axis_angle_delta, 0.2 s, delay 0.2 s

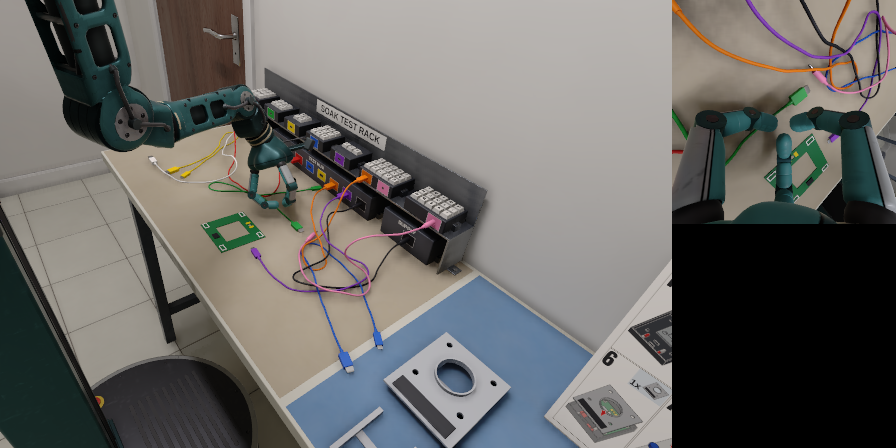R 397 9 30, -1 -51 -86, -87 -42 26, 17, tips 0 -17 136, 14 8 136, -15 8 136. Base. Camera -30 -603 554, 56 57 -60, 76 -64 9

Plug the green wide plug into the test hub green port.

position: 0.1 -1.2 -0.4; rotation: 0.20 -0.13 -0.97 0.4; thumb: 0.0 0.0 0.0; index: 0.0 0.0 0.0; middle: 0.0 0.0 0.0
base: 0.0 0.0 0.0
